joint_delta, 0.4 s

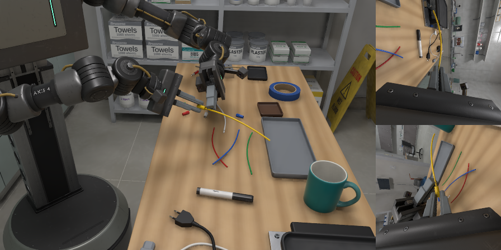R joints 61 -7 -58 73 -40 -32 -54, 616 234 147, 43 76 -48, 16 -59 -79, 10. L joints 39 52 -36 100 -33 0 -44, 649 255 154, 67 -69 -27, -3 -39 92, 3. Torso joints 700. Camera 1194 -294 587, -64 55 -54, 65 76 0

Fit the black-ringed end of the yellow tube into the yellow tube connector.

R501499499498502500499490 L506497498490495507497497
